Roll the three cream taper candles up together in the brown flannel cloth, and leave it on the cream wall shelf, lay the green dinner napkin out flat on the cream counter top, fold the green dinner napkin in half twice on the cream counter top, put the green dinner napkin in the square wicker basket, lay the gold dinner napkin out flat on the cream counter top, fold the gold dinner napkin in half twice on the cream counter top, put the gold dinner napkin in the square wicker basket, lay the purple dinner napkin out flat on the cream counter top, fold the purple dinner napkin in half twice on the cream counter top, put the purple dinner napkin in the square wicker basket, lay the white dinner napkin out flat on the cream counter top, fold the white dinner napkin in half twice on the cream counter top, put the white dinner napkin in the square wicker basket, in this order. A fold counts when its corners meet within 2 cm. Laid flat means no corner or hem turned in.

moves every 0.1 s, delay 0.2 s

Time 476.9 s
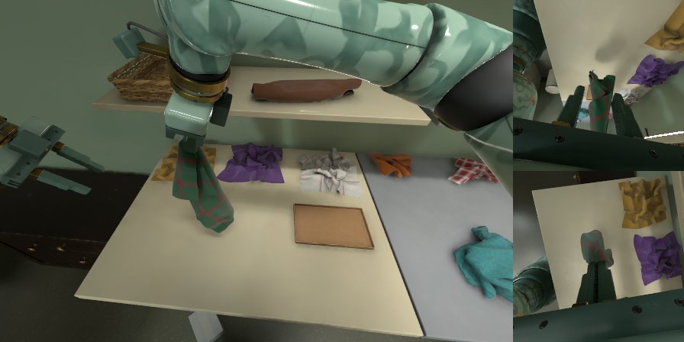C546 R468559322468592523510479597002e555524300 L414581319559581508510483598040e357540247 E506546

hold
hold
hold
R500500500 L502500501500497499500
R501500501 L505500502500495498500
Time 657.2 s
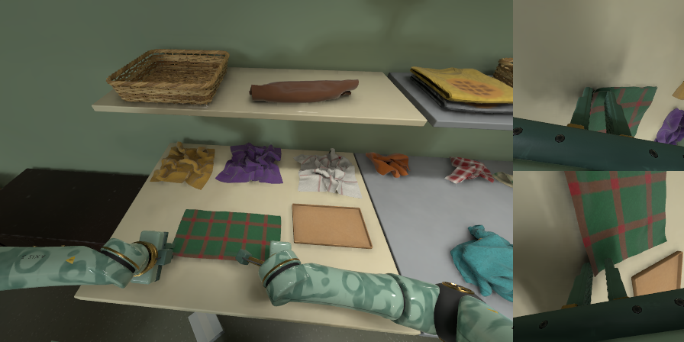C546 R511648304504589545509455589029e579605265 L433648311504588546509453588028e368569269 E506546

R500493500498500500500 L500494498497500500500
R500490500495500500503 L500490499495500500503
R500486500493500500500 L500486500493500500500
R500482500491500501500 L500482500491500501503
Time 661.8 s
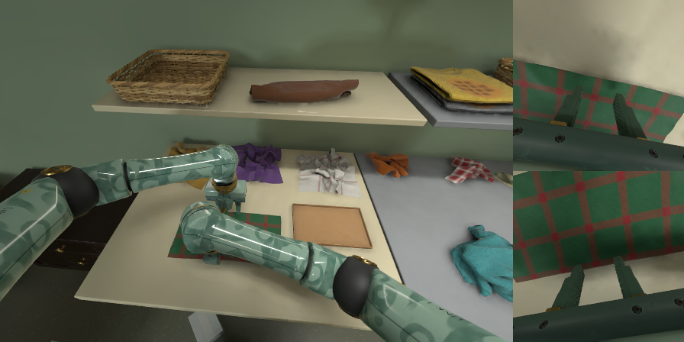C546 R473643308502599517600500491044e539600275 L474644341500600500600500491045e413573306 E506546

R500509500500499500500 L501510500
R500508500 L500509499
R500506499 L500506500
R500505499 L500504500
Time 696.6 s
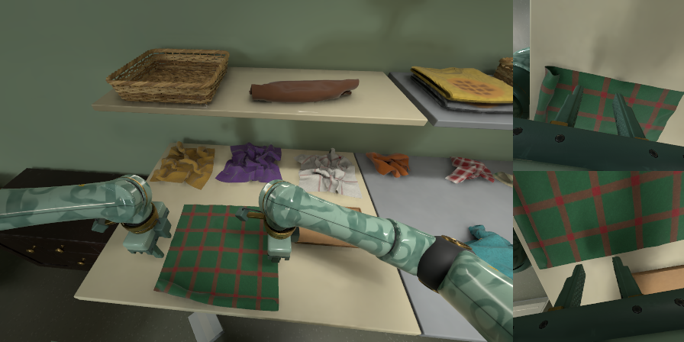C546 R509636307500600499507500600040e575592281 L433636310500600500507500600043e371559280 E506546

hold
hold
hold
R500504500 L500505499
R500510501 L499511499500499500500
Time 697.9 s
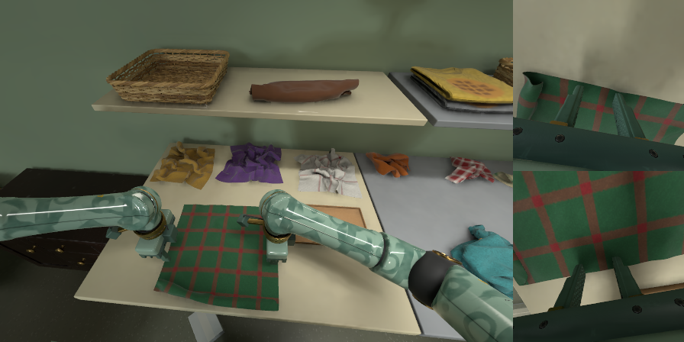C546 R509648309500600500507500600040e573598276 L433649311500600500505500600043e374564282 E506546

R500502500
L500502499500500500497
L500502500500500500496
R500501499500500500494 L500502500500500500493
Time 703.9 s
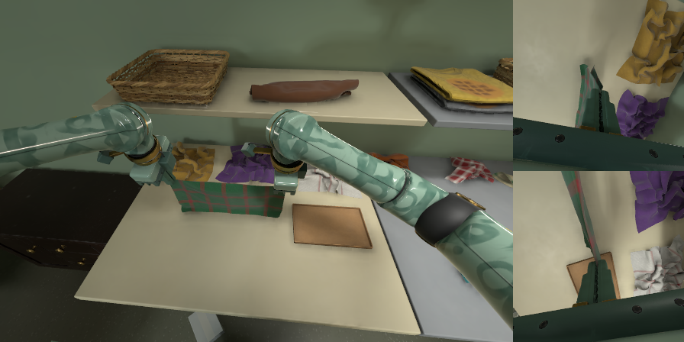C546 R514608337503597524510475596002e574576292 L437609344502597525510475596002e376550289 E506546

R500499500 L500499500501500500500
R500500500501500500500
hold
hold
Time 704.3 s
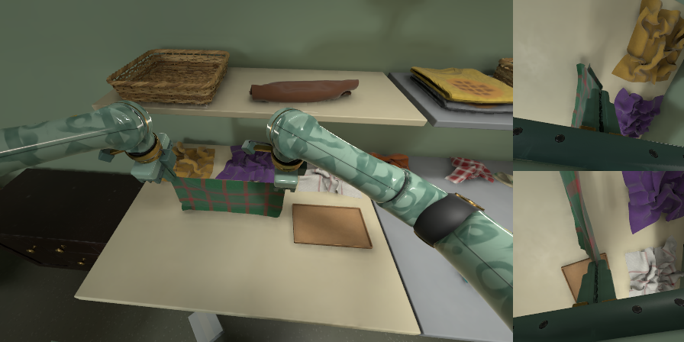C546 R514607339503596527510473596002e573576292 L437608345503596527509473596002e377550289 E506546

R500499499
hold
hold
hold
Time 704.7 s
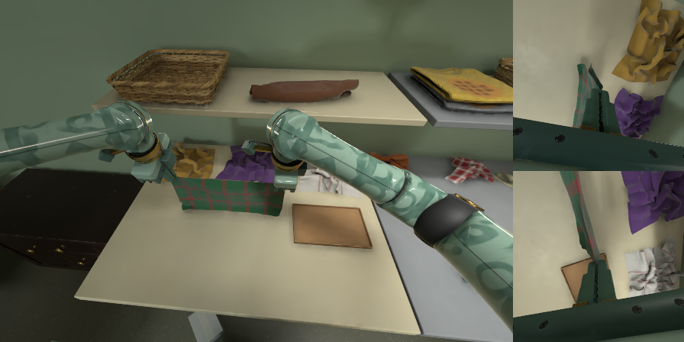C546 R514608339503596527510472596002e573576292 L437608345503596527509473596002e377550289 E506546

hold
hold
hold
hold
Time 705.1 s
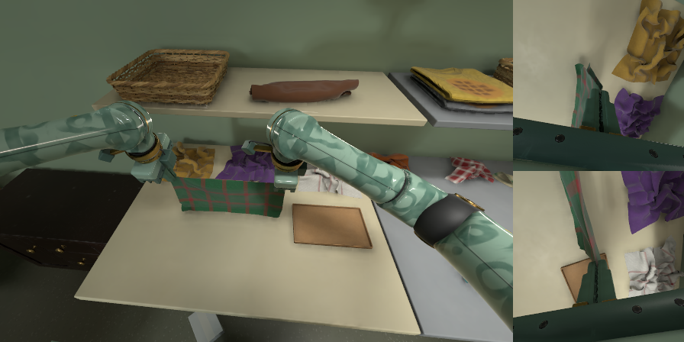C546 R514608339503596527510472596002e573576292 L437608345503596527509473596002e377550289 E506546

hold
hold
hold
hold
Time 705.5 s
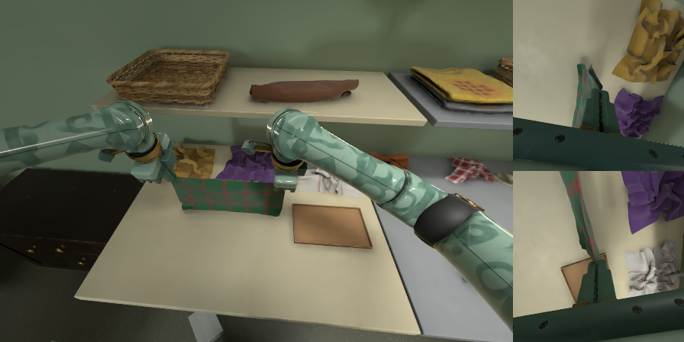C546 R514608339503596527510472596002e573576292 L437608345503596527509473596002e377550289 E506546

R500500493499500500500 L499500494
R499501486498500500500 L499501486498500500500
R498501477497500500500 L498501477497500500500
R498502471497500500500e507500498 L497502471497500501500
R498503467496500501500e508500498 L497503467496500501500
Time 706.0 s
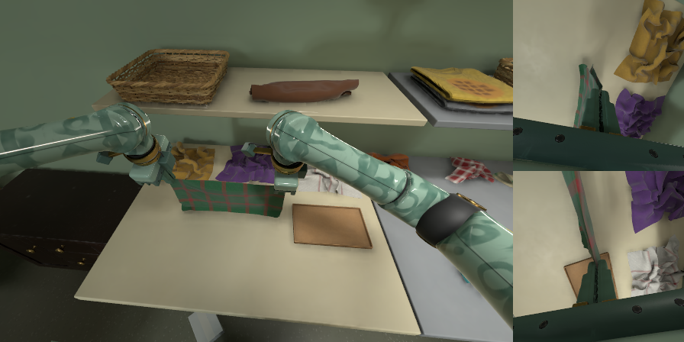C546 R514608336503597526510474596002e574576292 L437608343503597526509474596002e376550288 E506546

R498504467496500501500e507499499 L497504467495500500500
R498504473496500500500e505498499 L498505473495500500500
R498505480495500500500e502499499 L498506480496500501500
R499508487495500500500e501503498 L499508488496500501500
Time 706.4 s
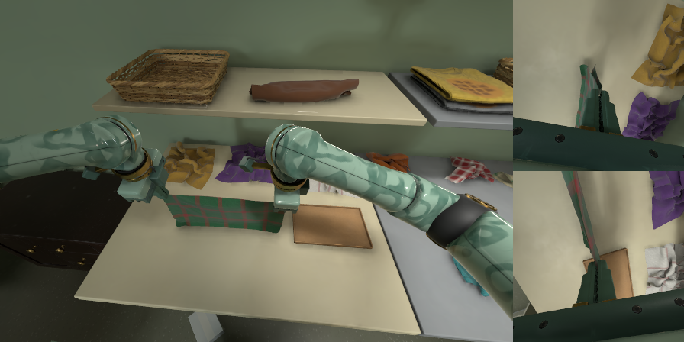C546 R513609323502598522510478597002e578576291 L435609330502598521509479597002e371549283 E506546

R500511493495500500500 L500510494495500500500
R500512497495500500500 L500512497495500500500
R500514498495500501500 L500514498495500501500
R500515500496500501500 L500515501
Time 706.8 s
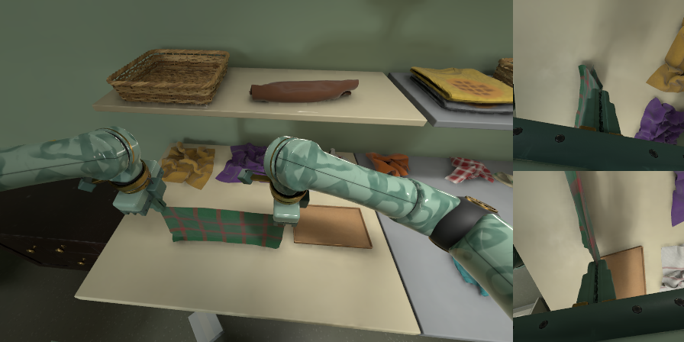C546 R512613317502599515510485598002e578577290 L435613324502599514510485598002e371550282 E506546

R501516505497500500500 L501516506498500500500
R500517510497500500500 L501517510498500500500
R501516514 L501516514497500500500
R502514516498500500500e492512495 L502514516
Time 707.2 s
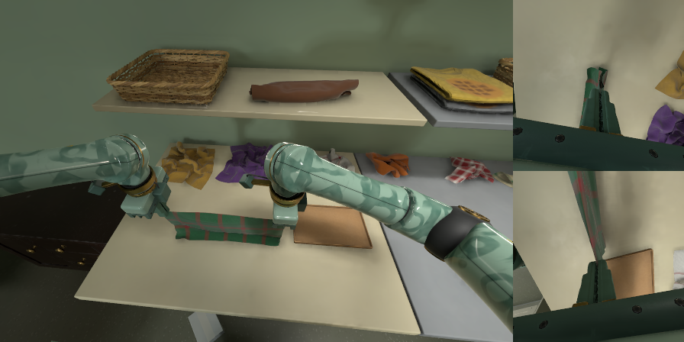C546 R512619318501600509510491599002e577581288 L435620325501600509510491599002e373553284 E506546

R502512517 L502511517499500500500
R501509518 L502508518
R501506519 L502505519501500500500
R502504520502500500500 L502504520502500500500
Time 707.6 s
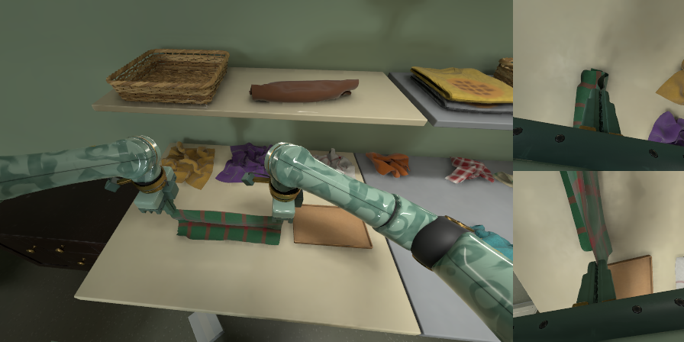C546 R513626325501600505510495599002e573586286 L435626331500600505510495599002e377556289 E506546

R502503520503500500500 L502504520
R501502519 L502503519502500500500
R501501517502500500500 L501501516503500500500
R501497514504500500500 L501496513504500499500
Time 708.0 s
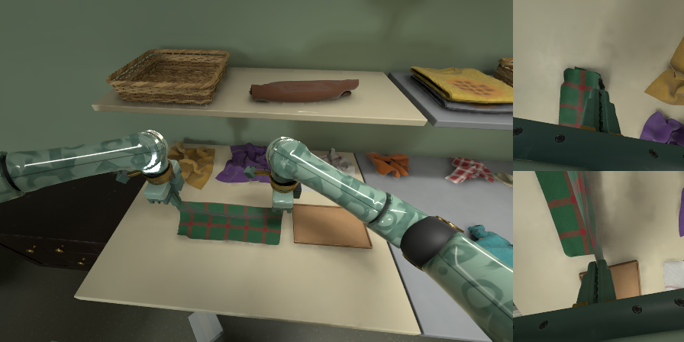C546 R514628333501600507510493599002e570586287 L436629340501600506510494599002e381558292 E506546

R501492511506500500500 L501492512505500499500
R501487510506500500500 L501487511506500500500
R501484511506500500500 L501484510506500500500
R501481510507500500500 L501481509506500499500
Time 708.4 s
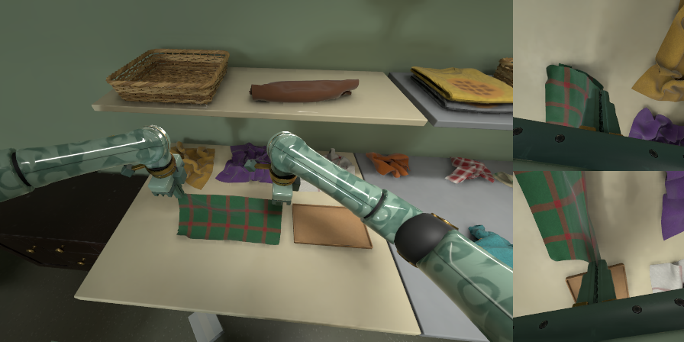C546 R514627340501599511510488599002e568585288 L437628346501599512510488599002e383558294 E506546

R501479508507500499500 L501479508506500499500
R501480505506501499500 L501480505506500500500
R501482504505500500500e501497502 L500482503506500500500e496490498
R500484502505500500500 L500483502505500499500
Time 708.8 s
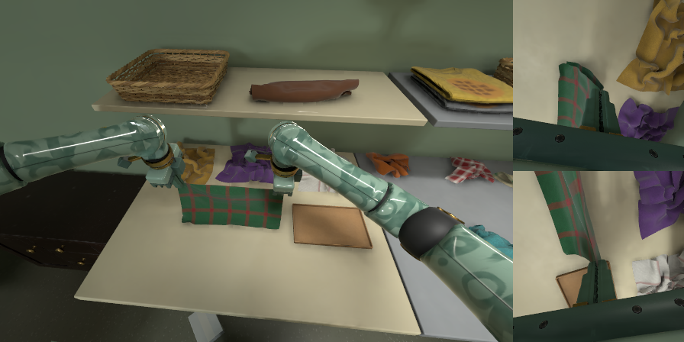C546 R515619344502598521510479597002e569582290 L437620351502598521510479597002e382556293 E506546

R500486500504500499500 L500485501504500499500
R500487499504500499500 L500486500503500500500
R500487500503500500500 L500487499503500500500
R501489500503500500500 L500490499503500500500
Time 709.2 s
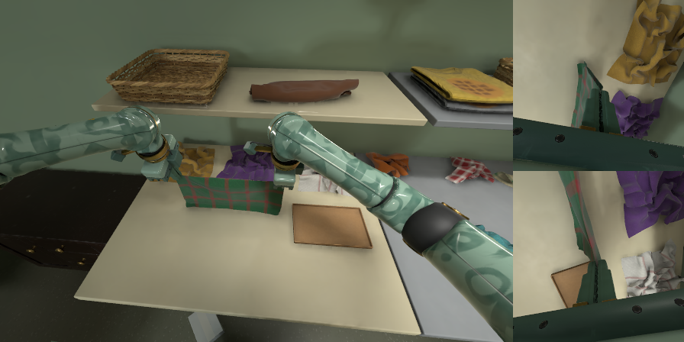C546 R515612345503596528510472596002e570580291 L438613352503596528509472596002e380552292 E506546

R500493500 L500493500503500500500
R500497499501500500500
hold
hold
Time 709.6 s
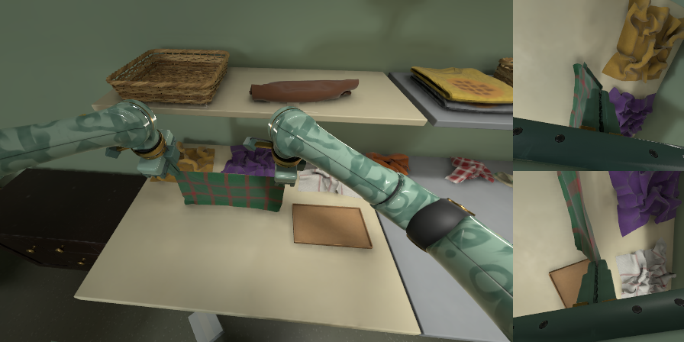C546 R515608346503595532509468594002e571578291 L437609352503595532509468594002e378551291 E506546

R500499500
hold
hold
hold
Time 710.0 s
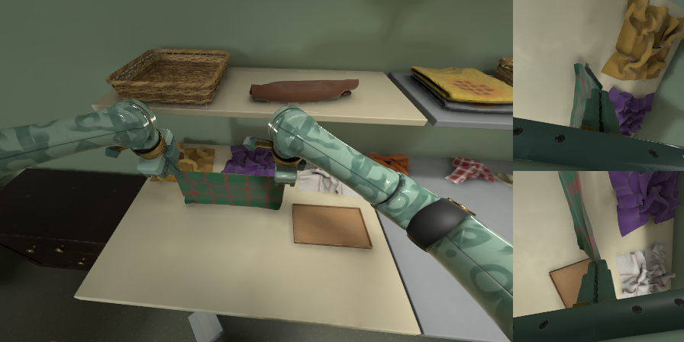C546 R515608345503595532510468594002e571578291 L438608352503595532509467594002e378551291 E506546

hold
L500499499
hold
hold
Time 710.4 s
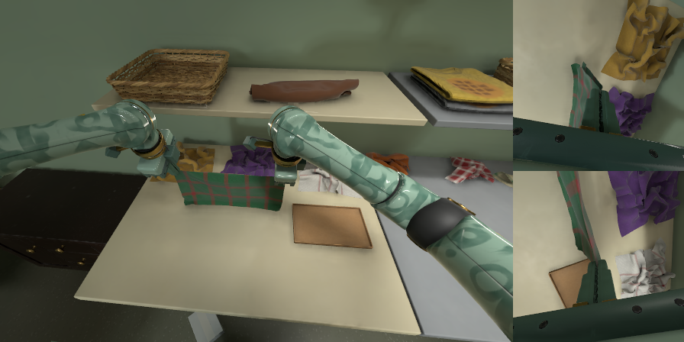C546 R515608345503595532510468594002e571578291 L438608352503595532509467594002e378551291 E506546

hold
hold
hold
hold
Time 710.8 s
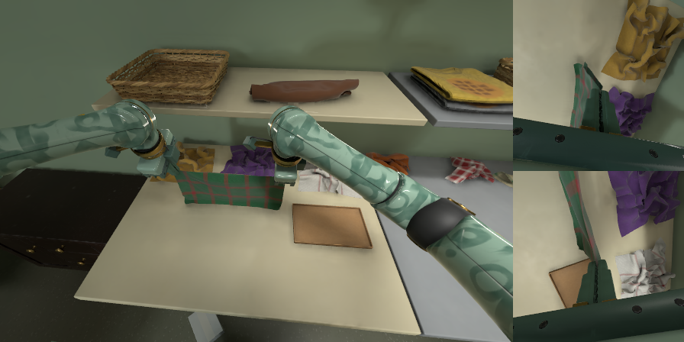C546 R515608345503595532510468594002e571578291 L438608352503595532509467594002e378551291 E506546

hold
hold
R500499495499500500500 L500500495498500500500
R499499489497500500500 L499499489496500500500
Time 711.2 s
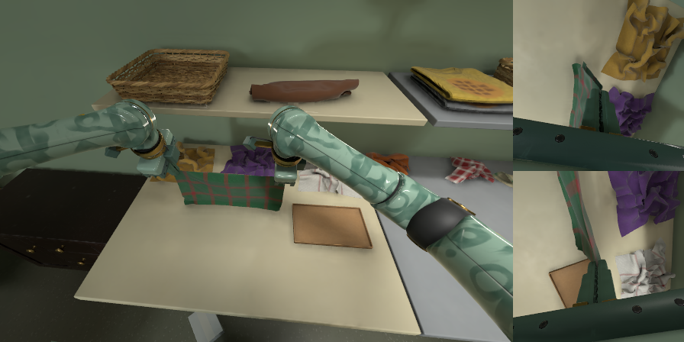C546 R515608345503595532510468594002e571578291 L438608352503595532509467594002e378551291 E506546

R499499482495500500500 L498499482495500501500
R498499476494500500500 L497499476494500501500
R498499470493500500500 L498499471493500501500
R498499467492500501500 L498498468493500501500
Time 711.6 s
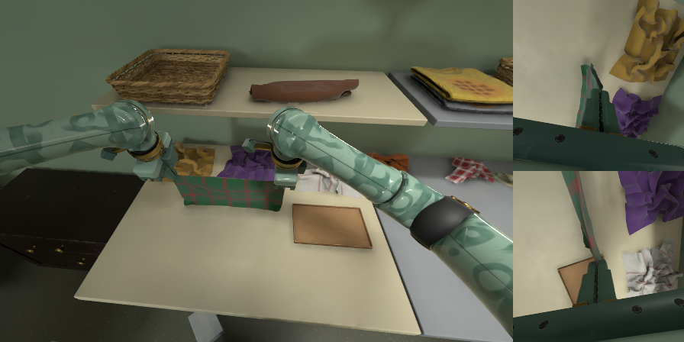C546 R514608340503596527510473596002e572577292 L437608346503596527510473596002e377550290 E506546

R498499467492500501500e508493501 L497499466492500501500
R498499466492500501500e506494501 L497500466492500500500
R497499466491500500500e506492501 L497500466491500500500
R498500465491500500500e505491502 L497500466491500501500
